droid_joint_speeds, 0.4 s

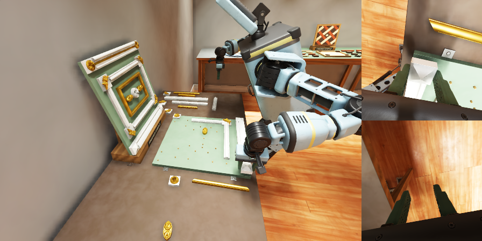R joints 86 102 -74 132 85 -76 30, 299 -452 98, 0 0 -100, 3 -100 0, 44. L joints 120 133 -111 126 -90 80 -98, 148 522 52, 0 -23 -97, 100 0 0, 44. Torso joints 420. Base. Camera 285 1068 623, 20 -82 -54, -98 -21 -5

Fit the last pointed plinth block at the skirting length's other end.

[0.00, 0.00, 0.00, 0.00, 0.00, 0.00, 0.00, 0.60, 0.00, -0.02, -0.06, -0.02, -0.02, -0.06, 0.00, 0.69, 0.000, 0.000, 0.000, 0.000]
